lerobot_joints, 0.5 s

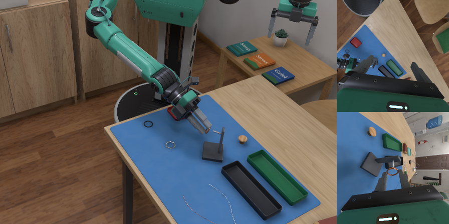R joints 81 -9 -95 53 -82 19 -101, 721 320 111, 35 82 -45, 24 39 89, 34. L joints -11 121 23 94 121 -97 15, 491 512 372, 0 0 -100, 0 100 0, 110. Torso joints 527. Camera 1748 441 1039, -74 -18 -65, -29 95 7
{"right_j1.pos": 81.0, "right_j2.pos": -9.0, "right_j3.pos": -94.7, "right_j4.pos": 52.6, "right_j5.pos": -82.1, "right_j6.pos": 19.3, "right_j7.pos": -100.9, "right_grip.pos": 31, "left_j1.pos": -11.1, "left_j2.pos": 120.8, "left_j3.pos": 23.5, "left_j4.pos": 94.0, "left_j5.pos": 121.0, "left_j6.pos": -97.0, "left_j7.pos": 15.4, "left_grip.pos": 100, "t1.pos": 526.9}

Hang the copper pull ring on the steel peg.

{"right_j1.pos": 79.0, "right_j2.pos": -13.6, "right_j3.pos": -92.9, "right_j4.pos": 46.3, "right_j5.pos": -80.8, "right_j6.pos": 20.2, "right_j7.pos": -105.2, "right_grip.pos": 0, "left_j1.pos": -11.1, "left_j2.pos": 120.8, "left_j3.pos": 23.5, "left_j4.pos": 94.0, "left_j5.pos": 121.0, "left_j6.pos": -97.0, "left_j7.pos": 15.4, "left_grip.pos": 100, "t1.pos": 526.9}
